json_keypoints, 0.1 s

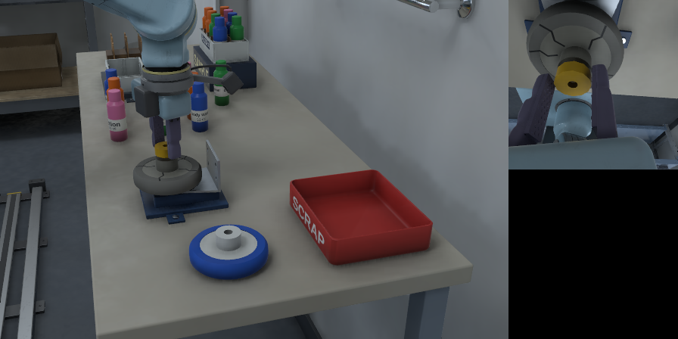R 487 -32 93, 0 0 -100, 32 -95 0, 38. Camera 387 -813 435, 24 87 -43, 96 -27 0
{"arm": {"points": [486.5, -32.2, 213.3, 477.6, -5.0, 93.2, 496.4, -59.8, 93.4]}}

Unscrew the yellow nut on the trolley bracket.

{"arm": {"points": [484.4, -29.8, 213.3, 482.1, -20.5, 93.2, 487.5, -39.7, 93.3]}}
